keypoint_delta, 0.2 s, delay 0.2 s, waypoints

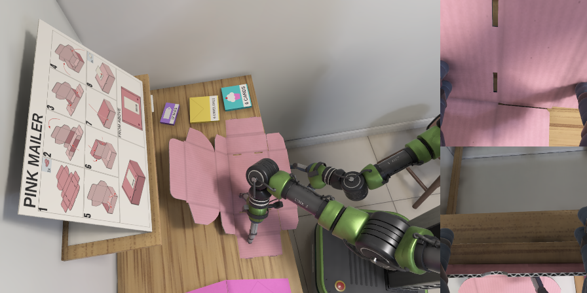R 188 1179 397, -76 64 -7, 14 6 -99, 126, tips 0 -75 146, 12 74 146, -12 74 147. L 34 1129 273, -21 98 1, 9 2 -100, 126, tips 0 76 145, 12 -74 146, -12 -74 147. Base. Camera 1966, -5 90 43, 100 5 0

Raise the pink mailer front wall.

R499500500500500495499500504t500500500i500500500m500500500 L500507499501501508503501493t500496502i500501501m500500500 B500500500
